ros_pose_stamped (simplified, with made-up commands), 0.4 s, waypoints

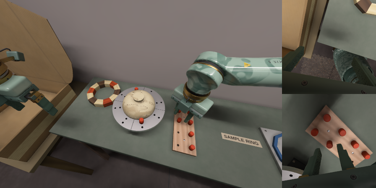R 476 -114 63, -1 1 -100, -64 -77 0, 36. L 379 370 149, 0 0 -100, 0 -100 0, 110. Base. Camera 248 12 431, 65 10 -76, 15 -99 0
right_pose: {position: {x: 0.4765, y: -0.1137, z: 0.0634}, orientation: {x: -0.940, y: 0.340, z: 0.007, w: 0.001}}
right_gripper: {position: 0.0365}
left_pose: {position: {x: 0.3790, y: 0.3703, z: 0.1486}, orientation: {x: -1.000, y: -0.001, z: 0.001, w: 0.001}}
left_gripper: {position: 0.1100}
base: {forward: 0.0000, left: 0.0000, turn_left: 0.000}

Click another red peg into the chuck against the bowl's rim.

right_pose: {position: {x: 0.4733, y: -0.1142, z: 0.0305}, orientation: {x: -0.938, y: 0.348, z: 0.007, w: 0.001}}
left_pose: {position: {x: 0.3788, y: 0.3702, z: 0.1487}, orientation: {x: -1.000, y: -0.001, z: 0.001, w: 0.001}}
base: {forward: 0.0002, left: 0.0001, turn_left: 0.000}
